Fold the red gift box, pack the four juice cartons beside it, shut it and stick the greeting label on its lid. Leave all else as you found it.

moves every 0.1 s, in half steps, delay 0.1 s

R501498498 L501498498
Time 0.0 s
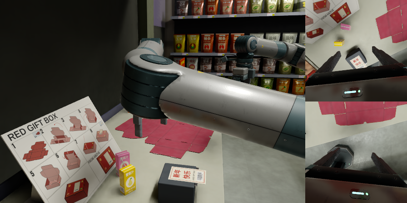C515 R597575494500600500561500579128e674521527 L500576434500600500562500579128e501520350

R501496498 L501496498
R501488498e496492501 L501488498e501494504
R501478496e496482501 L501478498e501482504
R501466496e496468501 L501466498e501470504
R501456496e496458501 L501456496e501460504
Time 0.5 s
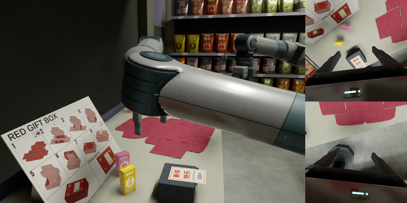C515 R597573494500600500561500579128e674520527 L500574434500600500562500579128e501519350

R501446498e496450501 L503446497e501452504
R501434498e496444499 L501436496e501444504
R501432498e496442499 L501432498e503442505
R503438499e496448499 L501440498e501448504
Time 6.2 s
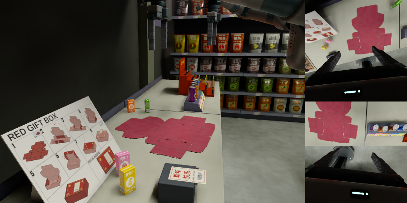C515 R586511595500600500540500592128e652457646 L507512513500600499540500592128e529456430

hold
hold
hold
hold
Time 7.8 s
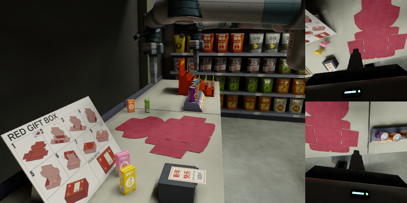C515 R564551596505600501546497589000e633474641 L501553508502600494540504592000e527476431

R415652503497508510500 L479648481501500504500e502580507
R413652502498500508500 L480648483505500504500e506594502
R411648504500494506500 L484650485508500502500e509604497
R415648503503486505500 L484650483510500501500e511592497
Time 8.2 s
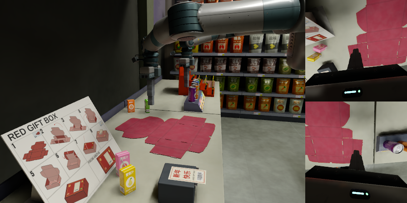C515 R549576596502600498549501587000e624487635 L498578506500600495540505592000e527488431

R422648503505482504500 L486648483510500501500
R445654510 L489646482
R471656514503490503500 L492644485
R492642512 L497628489
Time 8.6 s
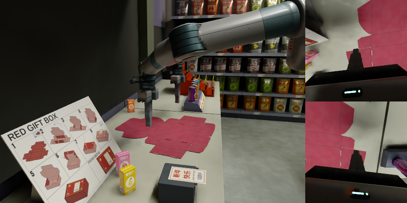C515 R537602597501600499541500591000e613502625 L495603503500600499540501592000e529503431

R501614509 L500606494e521568534
R503582505 L503578497e516548530
R502558501 L503558499e514536528
R503540499 L503540499e510526522
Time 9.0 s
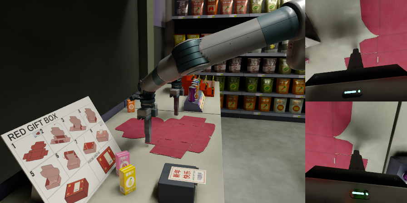C515 R537621599501600500540500592000e611514618 L494621502500600499540501592000e532515435

R503526499 L501526498502500501500
R503514499
L502506501
hold
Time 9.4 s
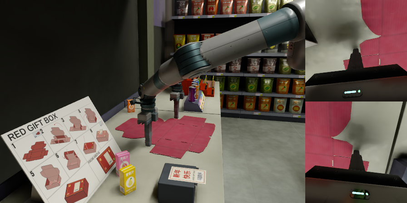C515 R537625599500600500540500592000e611518616 L494625502500600500540500592000e533517436

hold
R496502492 L504504508
R492500485 L506500514
R491496481 L509498518
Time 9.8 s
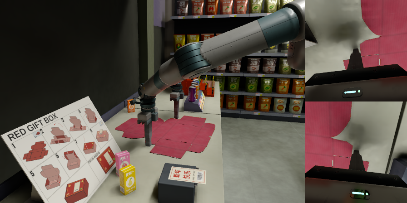C515 R537625599500600500540500592000e610518616 L494625502500600500540500592000e533518437

R491490481 L509492519
R494478486 L508478513
R497462489 L508462513
R497450482 L512450516
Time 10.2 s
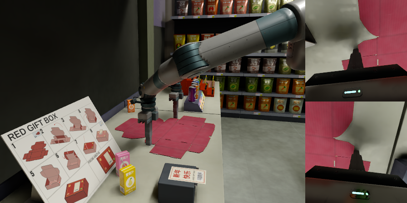C515 R535623597500600501540499592000e609517615 L495624503500600499540501592000e533517437

R496448478 L514448521
R494450473 L515450526
R491458474 L513458525
R501486496 L503486503
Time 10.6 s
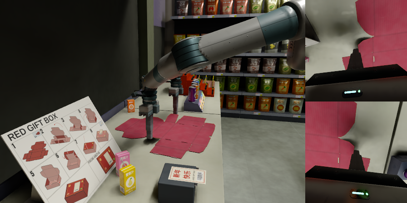C515 R535615595500600501540499592000e609513617 L496616505499600499540501592000e532513436

R511518520 L492518479e504510493
R514552529 L491552470e508528500
R512566523 L493566475
R509552511 L498550487
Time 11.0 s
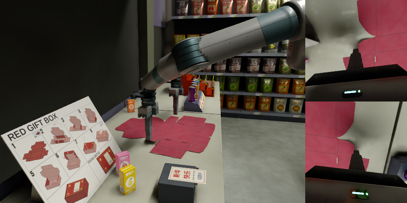C515 R536619597500600500540500592000e610513618 L495619503500600500540500592000e532514435

R505526504
R504508501 L501506498
hold
hold
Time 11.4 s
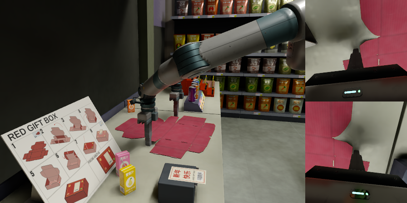C515 R536624598500600500540500592000e610517616 L494624502500600500540500592000e533517436

hold
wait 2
R503494499 L504496499
hold
hold
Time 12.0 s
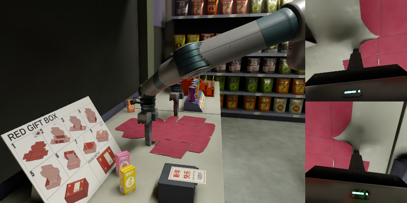C515 R536624598500600500540500592000e610518616 L495624502500600500540500592000e533517436

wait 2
R499498491 L505498506
R497498484 L509498511
R497494484 L509494511
R497488489 L508488509
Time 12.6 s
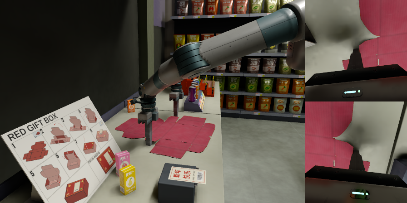C515 R536624597500600500540500592000e610517616 L495624503500600500540500592000e533517437

R496472486 L508470513
R495458482 L511454518
R497462482 L516442530
R500474487 L519440539
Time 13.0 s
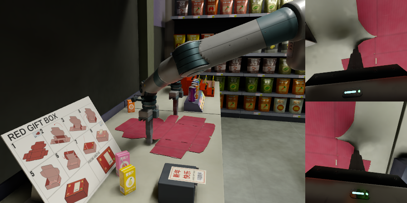C515 R535621596500600501540499592000e609516616 L496621505500600500540500592000e532516437

R500488494 L524446549e494476534
L527456561e496480545
L533476569e501490559
L537496576
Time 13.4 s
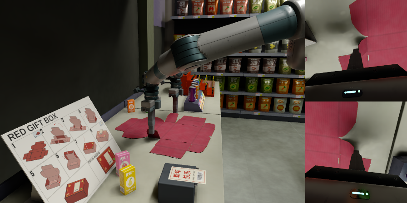C515 R535618594500600500540500592000e609514617 L499612512500600500540500592000e531511440

L536516578509500497500
R501494496 L537534576517500493500
R497478484 L530554564524500489500
R491462470 L524568549526500489500
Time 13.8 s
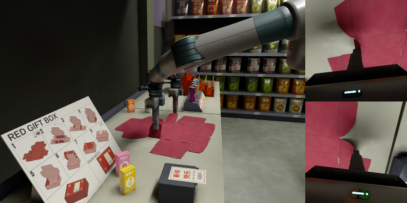C515 R535618594500600500540500592000e609514617 L504613525502600504540496592000e532513448

R483454453 L514558528521500494500
R477458440 L508538513
R472476428 L505516504504500499500
R468498421
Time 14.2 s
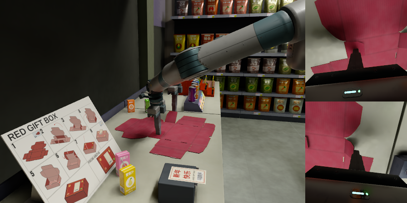C515 R532612588500600500540500592000e606511615 L507622531506599515539483590000e536522449

R468522421491500503500 L504510499
R467538423483500507500
R474556435476500511500
R479568447474500511500
